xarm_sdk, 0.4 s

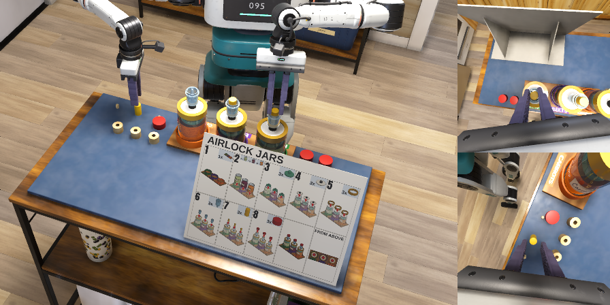R 311 -366 89, 0 0 -100, 100 -4 0, 37. L 495 61 235, 34 -1 -94, -4 -100 0, 21. Base. Camera 1689 -67 1318, -69 0 -73, -4 100 4
right.set_servo_cartesian([311.2, -365.8, 88.9, 179.8, 0.1, 87.8])
right.set_gripper_position(245)
left.set_servo_cartesian([494.6, 61.0, 234.6, -180.0, -20.1, -2.5])
left.set_gripper_position(138)
base.move(0.0, 0.0, 0.0)

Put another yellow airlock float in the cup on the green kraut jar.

right.set_servo_cartesian([310.3, -363.7, 76.0, 179.8, 0.2, 87.3])
left.set_servo_cartesian([494.6, 61.0, 233.6, -180.0, -20.0, -2.5])
left.set_gripper_position(238)
